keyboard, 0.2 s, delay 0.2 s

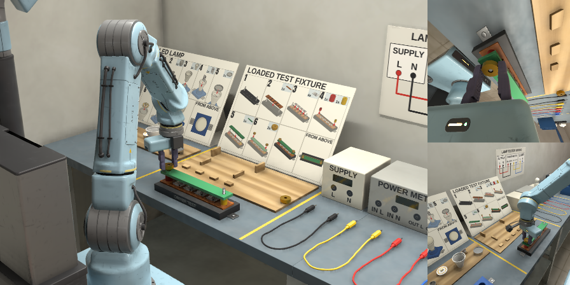R -124 660 1506, 0 100 -1, 87 0 50, 27. Camera 736, 0 37 93, 100 1 0

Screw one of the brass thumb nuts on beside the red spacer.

> s4 e18 x10
